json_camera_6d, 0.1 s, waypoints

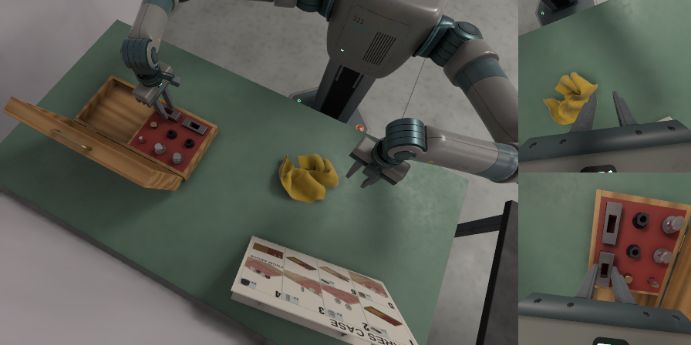R -312 -211 945, -4 34 94, -46 83 -32, 32. L 288 18 813, -4 33 94, 80 58 -17, 40. Base. Camera 900, 4 -33 -94
{"right": {"position": [-0.312, -0.211, 0.945], "rotation": [0.887, 0.445, -0.124, -0.460, 0.829, -0.316], "gripper": 0.032}, "left": {"position": [0.288, 0.018, 0.813], "rotation": [0.605, -0.742, 0.288, 0.795, 0.582, -0.171], "gripper": 0.040}, "base": [0.000, 0.000, 0.000]}

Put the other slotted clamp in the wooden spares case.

{"right": {"position": [-0.313, -0.210, 0.952], "rotation": [0.889, 0.442, -0.120, -0.456, 0.831, -0.318], "gripper": 0.000}, "left": {"position": [0.288, 0.018, 0.813], "rotation": [0.607, -0.742, 0.285, 0.794, 0.585, -0.167], "gripper": 0.040}, "base": [0.000, 0.000, 0.000]}
